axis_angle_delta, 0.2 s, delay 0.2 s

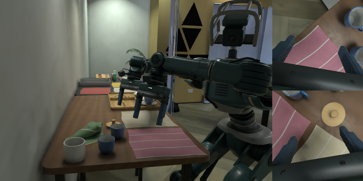R 512 -120 910, 27 21 -94, 62 -79 1, 90. L 528 148 935, 29 17 -94, 48 -88 -1, 95. Base. Camera 813 796 1185, -34 -92 -21, -94 34 2

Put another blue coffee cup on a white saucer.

right position: 0.0 0.0 0.0
left position: 0.0 0.0 0.0
base: 2.4 4.6 1.6
